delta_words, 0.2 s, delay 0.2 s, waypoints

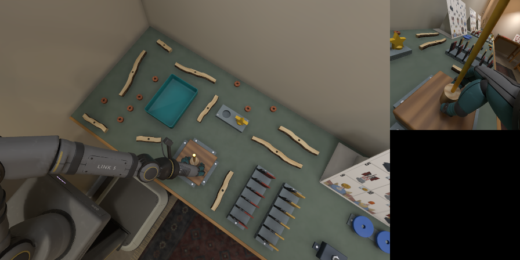R 0 670 34, 21 91 35, 87 -1 -50, 39, tips 13 13 104, 18 65 106, 3 65 105. Base. Camera 729, 0 97 23, 100 0 0

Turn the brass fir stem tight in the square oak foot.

R up 4 away 4 tipaway 1 ccw 61 open 1t500500500i500501500m500501500 B499501500
